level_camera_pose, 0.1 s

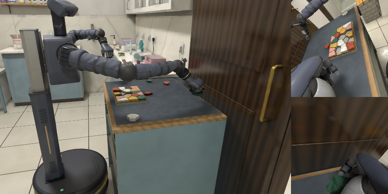R 318 420 1180, 18 91 36, 92 -3 -38, 22, tips 15 20 124, 15 71 125, 7 43 67, -10 40 60, -21 40 54. L -296 310 1557, 0 100 0, -61 0 79, 40, tips 15 -9 125, 15 -85 126, 7 -44 74, -10 -41 66, -21 -39 60. Base. Camera 1334, 0 36 93, 100 -1 0
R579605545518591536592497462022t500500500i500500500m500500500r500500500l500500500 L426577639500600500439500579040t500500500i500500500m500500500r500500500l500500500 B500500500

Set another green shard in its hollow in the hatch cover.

R573603546511591539598497478008t501511498i501489498m500500498r500500499l500501499 Lt500501500
